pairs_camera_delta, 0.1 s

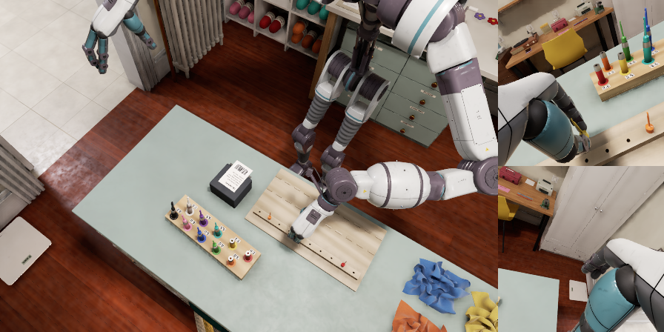R -318 -288 905, -1 48 88, -83 49 -28, 119, tips 21 -13 152, 30 130 154, 6 130 155. L 160 226 1196, -15 46 87, 56 -68 46, 0, tips 21 -46 153, 25 -73 155, 9 -54 84. Base. Camera 1242, 1 -49 -87

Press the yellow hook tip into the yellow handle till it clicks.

R: position x=-1 y=+1 z=+1 rotation rx=+0.0 ry=+0.1 rz=+0.0 thumb thumb_x=+0 thumb_y=+0 thumb_z=+0 middle middle_x=+0 middle_y=+0 middle_z=+0 | L: position x=-59 y=-13 z=-25 rotation rx=+0.0 ry=+0.7 rz=+1.3 thumb thumb_x=+2 thumb_y=-17 thumb_z=-6 index index_x=+2 index_y=+16 index_z=-6 middle middle_x=+0 middle_y=+0 middle_z=-4 | base forward=+0 left=+0 turn_left=+0.0
